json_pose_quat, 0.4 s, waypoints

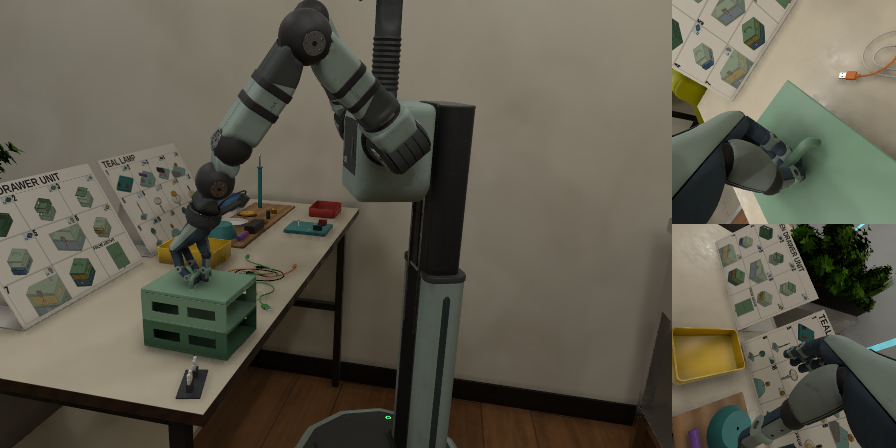R 409 -311 1098, 1 -1 -100, 98 18 1, 81, tips 13 -10 103, 18 89 104, 3 90 105, -11 90 102. L 469 251 932, -23 12 -97, -85 46 26, 0, tips 11 -28 105, 16 -38 104, 3 -41 103, -10 -37 102. Base. Camera 391 1247 1323, -18 -95 -27, -98 17 4
{"right": {"position": [0.409, -0.311, 1.098], "rotation": [0.007, 0.642, 0.767, 0.001], "gripper": 0.081, "thumb": [0.013, -0.010, 0.103], "index": [0.018, 0.089, 0.104], "middle": [0.003, 0.090, 0.105], "ring": [-0.011, 0.090, 0.102]}, "left": {"position": [0.469, 0.251, 0.932], "rotation": [0.070, 0.510, -0.850, -0.112], "gripper": 0.000, "thumb": [0.011, -0.028, 0.105], "index": [0.016, -0.038, 0.104], "middle": [0.003, -0.041, 0.103], "ring": [-0.010, -0.037, 0.102]}, "base": [0.000, 0.000, 0.000]}

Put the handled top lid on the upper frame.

{"right": {"position": [0.409, -0.310, 1.098]}, "left": {"position": [0.469, 0.251, 0.931], "gripper": 0.012, "thumb": [0.012, -0.022, 0.104], "index": [0.016, -0.050, 0.105], "middle": [0.003, -0.051, 0.104], "ring": [-0.010, -0.047, 0.102]}}
